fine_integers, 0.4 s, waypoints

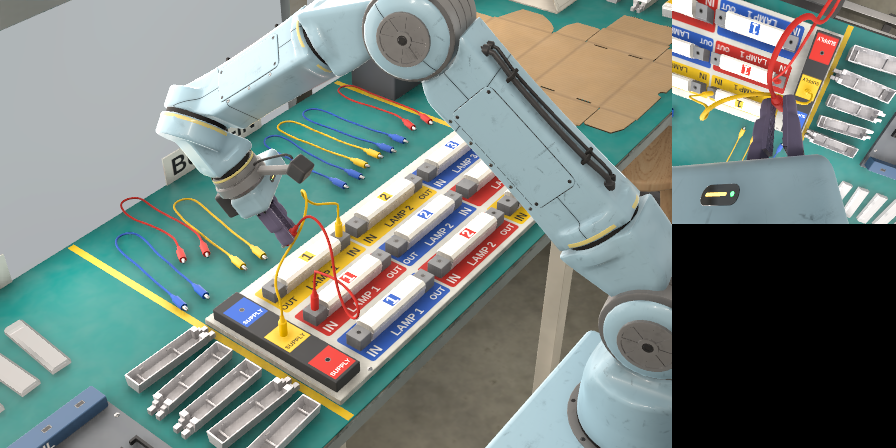R 528 103 980, -45 -25 -86, -49 87 0, 10. Base. Camera -180 797 1750, 53 -59 -61, -77 -64 -4
52774,10255,98004,6617,-25234,1784,1002,0,0,0

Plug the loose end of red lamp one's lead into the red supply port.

48182,13691,98053,9934,-21509,4240,0,-1,3,0
